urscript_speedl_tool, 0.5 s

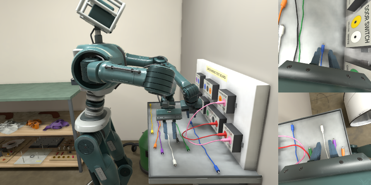R 121 425 721, 1 86 -50, -100 1 0, 25. L 286 447 984, 18 86 48, 98 -12 -15, 25. Base. Camera 507, -1 29 96, 100 4 0

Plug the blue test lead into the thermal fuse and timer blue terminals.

speedl(in_tool([-0.020, 0.000, 0.015, -0.11, 0.02, 0.14]), a=5) # right
rq_move(198) # right
speedl(in_tool([-0.005, 0.007, 0.011, 0.12, 0.05, -0.13]), a=5) # left
rq_move(197) # left
set_base([0.000, 0.000, 0.000])
